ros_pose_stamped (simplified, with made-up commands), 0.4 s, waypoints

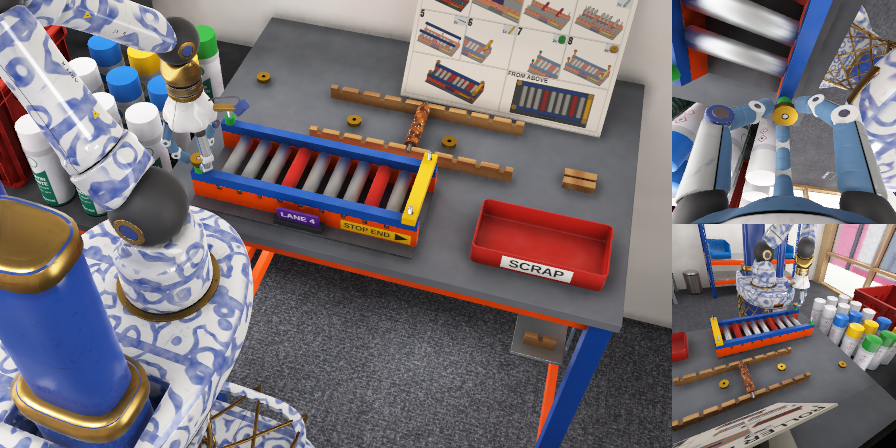R 329 93 101, 0 0 -100, -99 15 0, 28, tips 0 -21 145, 20 11 146, -19 9 146. Base. Camera -529 -518 1077, 61 25 -75, 36 -93 -1
pose: {position: {x: 0.3293, y: 0.0931, z: 0.1007}, orientation: {x: 0.651, y: -0.759, z: 0.000, w: 0.002}}
gripper: {position: 0.0279}
thumb: {thumb_x: 0.0000, thumb_y: -0.0212, thumb_z: 0.1450}
index: {index_x: 0.0205, index_y: 0.0107, index_z: 0.1461}
middle: {middle_x: -0.0195, middle_y: 0.0094, middle_z: 0.1456}
base: {forward: 0.0000, left: 0.0000, turn_left: 0.000}

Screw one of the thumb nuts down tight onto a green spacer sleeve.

pose: {position: {x: 0.3290, y: 0.0925, z: 0.1037}, orientation: {x: 0.920, y: -0.392, z: -0.004, w: 0.002}}
gripper: {position: 0.0358}
thumb: {thumb_x: 0.0000, thumb_y: -0.0256, thumb_z: 0.1460}
index: {index_x: 0.0235, index_y: 0.0117, index_z: 0.1461}
middle: {middle_x: -0.0214, middle_y: 0.0124, middle_z: 0.1456}
base: {forward: 0.0000, left: -0.0001, turn_left: 0.000}
